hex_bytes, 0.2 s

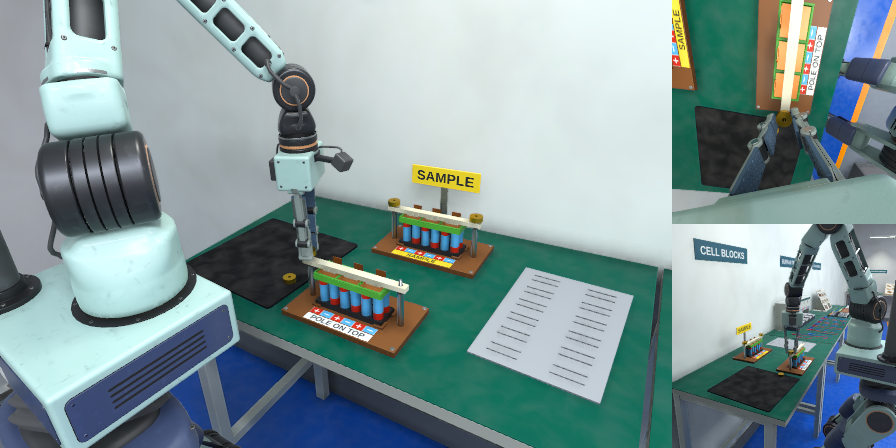R -75 398 744, 0 100 0, -22 0 -98, 25. Base. Camera 1300, -3 44 90, 100 6 0

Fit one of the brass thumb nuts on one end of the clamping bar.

8007FE811800800800E4E800800800
